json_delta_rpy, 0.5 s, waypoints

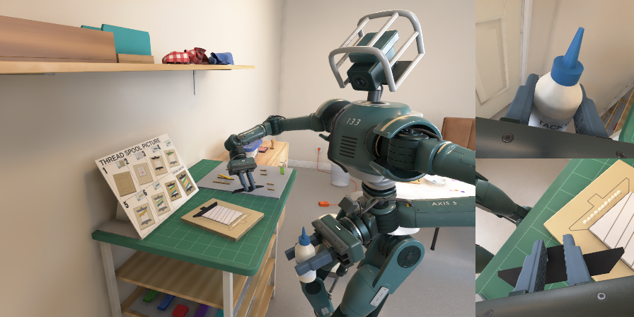R 422 -118 98, -25 67 -70, 94 34 -1, 21. L 405 427 172, 91 14 -38, 15 -99 0, 38. Base. Camera 573 898 550, -10 -95 -31, -99 10 0

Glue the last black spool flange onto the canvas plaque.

{"right": {"position": {"x": 28.7, "y": 96.8, "z": -22.4}, "rotation": {"roll": -0.2, "pitch": 0.1, "yaw": 28.4}, "grip": 0.00}, "left": {"position": {"x": -0.2, "y": -0.2, "z": 0.2}, "grip": 0.26}}
